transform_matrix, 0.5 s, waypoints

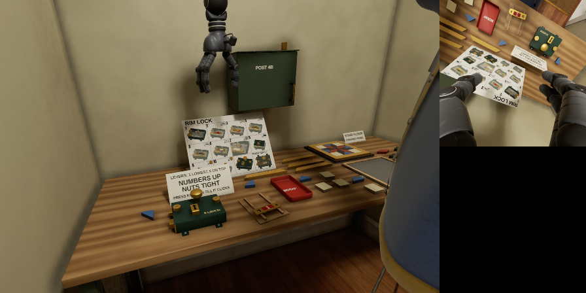R 736 -184 428, 1 -1 -100, 14 99 -1, 120, tips 0 -74 177, 15 68 178, -15 68 178. Base. Camera 160 427 484, 66 -68 -34, -73 -68 -5
matrix: -0.991 0.136 0.012 0.736 0.136 0.991 -0.014 -0.184 -0.014 -0.012 -1.000 0.428; gripper: 0.120; thumb: 0.000 -0.074 0.177; index: 0.015 0.068 0.178; middle: -0.015 0.068 0.178
base: 0.000 0.000 0.000

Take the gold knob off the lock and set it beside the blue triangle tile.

matrix: -0.951 0.308 0.015 0.705 0.308 0.951 -0.005 -0.092 -0.015 0.000 -1.000 0.324; gripper: 0.085; thumb: 0.000 -0.058 0.177; index: 0.015 0.049 0.178; middle: -0.015 0.049 0.178
base: 0.000 -0.001 0.000
